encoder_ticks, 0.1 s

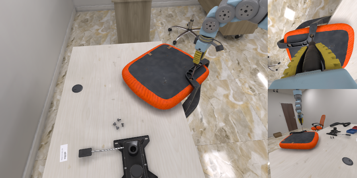R joints 5 22 1 8 1 -33 13, 795 -64 246, 0 0 -100, 32 95 0, 17. Torso joints 428. Base. Camera 839 695 854, 26 -57 -78, -92 -39 -2
2101,2300,2055,2138,2056,1675,2196,17,428,0,0,2048

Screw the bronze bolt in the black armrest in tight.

2062,2300,2081,2137,2072,1676,2502,4,428,0,0,2048
